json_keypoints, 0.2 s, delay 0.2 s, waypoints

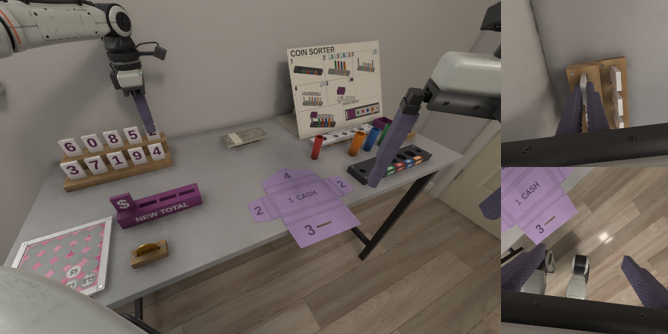R 425 -118 186, 0 0 -100, 0 -100 0, 128. L 509 530 96, 0 0 -100, -67 -74 0, 8. Base. Camera 147 35 394, 69 31 -65, 41 -91 0
{"right": {"points": [424.9, -117.9, 306.2, 424.9, -43.9, 186.2, 425.0, -191.9, 186.2]}, "left": {"points": [509.0, 530.1, 216.0, 499.7, 520.0, 96.0, 518.5, 540.7, 96.1]}, "base": [0.0, 0.0, 0.000]}

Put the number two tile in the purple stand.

{"right": {"points": [424.9, -118.1, 306.1, 424.9, -44.1, 186.1, 425.0, -192.1, 186.1]}, "left": {"points": [507.2, 529.8, 238.0, 500.6, 522.1, 118.0, 513.9, 537.0, 118.0]}, "base": [-0.4, 0.0, 0.000]}
